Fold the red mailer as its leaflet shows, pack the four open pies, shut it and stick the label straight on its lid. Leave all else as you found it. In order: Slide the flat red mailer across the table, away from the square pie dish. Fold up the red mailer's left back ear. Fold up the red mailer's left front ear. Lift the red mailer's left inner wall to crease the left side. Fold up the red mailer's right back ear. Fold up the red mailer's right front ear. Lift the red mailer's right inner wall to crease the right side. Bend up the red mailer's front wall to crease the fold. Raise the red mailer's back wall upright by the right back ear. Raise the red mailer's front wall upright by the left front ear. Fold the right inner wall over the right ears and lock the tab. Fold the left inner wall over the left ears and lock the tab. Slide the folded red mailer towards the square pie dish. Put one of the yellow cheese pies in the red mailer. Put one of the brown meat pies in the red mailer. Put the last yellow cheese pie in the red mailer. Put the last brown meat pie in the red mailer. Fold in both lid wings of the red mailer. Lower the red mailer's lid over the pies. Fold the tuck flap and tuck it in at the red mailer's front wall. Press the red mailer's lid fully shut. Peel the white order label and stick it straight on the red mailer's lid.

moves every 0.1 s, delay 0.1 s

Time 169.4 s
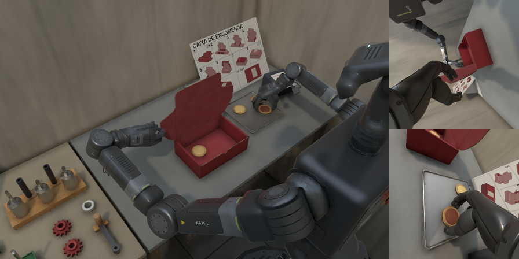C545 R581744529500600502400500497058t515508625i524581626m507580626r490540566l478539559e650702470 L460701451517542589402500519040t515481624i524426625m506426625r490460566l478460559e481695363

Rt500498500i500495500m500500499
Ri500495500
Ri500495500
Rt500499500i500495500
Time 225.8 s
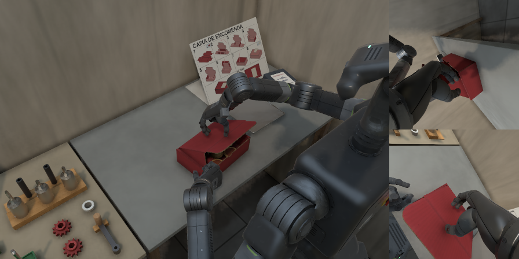C545 R518706453520598491411522539054t515512624i524581625m506581625r491540566l479539559e599682475 L501721418460547579408480466018t515470624i524436625m506437626r490459566l479461560e504711301

R493504492495494486500t500497501i500503500m500504500e478476498 L478502510491496484500
R492504490494493484500t501497501e473474494 L478502514492497484500
R493504491494494485500t501495500i500504500m500504500e475478492 L478502514492497483500
R495504491495495488500t501496500 L478502514492497483500
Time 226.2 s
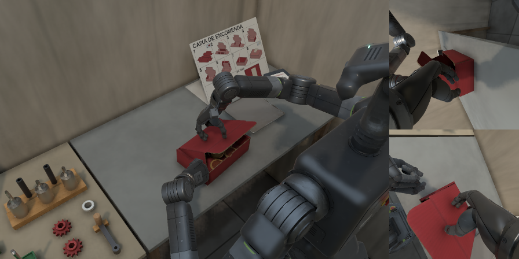C545 R516708449540591487414542529061t515509625i524584625m506585625r491540566l479539559e590672474 L492723422469563571407497463018t515470624i524436625m506437626r490459566l479461560e497710309

R499505492497496493500t500495500i500505500m500504500 L478503514491497484500
R503505493499498499500t500497500 L478502514491497484500
R506506493501499502500t500497500i500506500m500504500 L479502514491497484500
R508507494501500504500t500498500i501506500m500504500 L478502514492496484500
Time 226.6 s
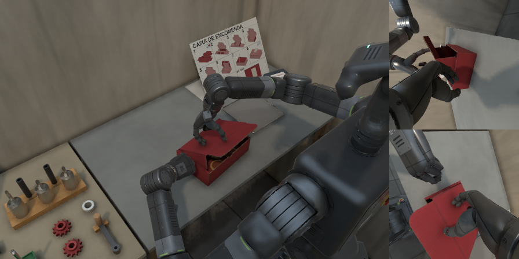C545 R516710447545588487415547526069t515504624i523588625m506589625r491540566l479539559e588672472 L483725428483577561410513458018t515470624i524436625m506437626r490459566l479461560e491710321

R507507494501500504500t500496500i501508500m500505500 L479504518492496484500
R507508494501500505500t500496500i501508500 L481506525492496484500
R507508494502500506500t500496500i501509499m500504500 L483508532491497483500
R509510495503500508500t500496500i501508499m500504500 L484509536491497483500
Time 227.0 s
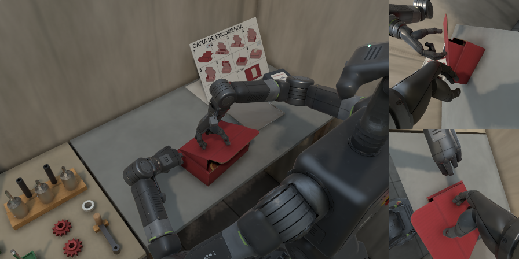C545 R518713444539591489412540526080t515500624i523596626m507594625r491540566l479539559e592676474 L476728437499586552417528452018t515470624i524436625m506437626r490459566l479461560e487709336

R509511495503500509500t500495500i501508499m500505500 L484509537492497484500
R509512495502500509500i501507499 L484509536492496485500
R509512494502500509500t500496500i501506499m500504500 L489509535492496485500
R509512495503500510500t500497500i501505499m500504500 L499509534492497485500
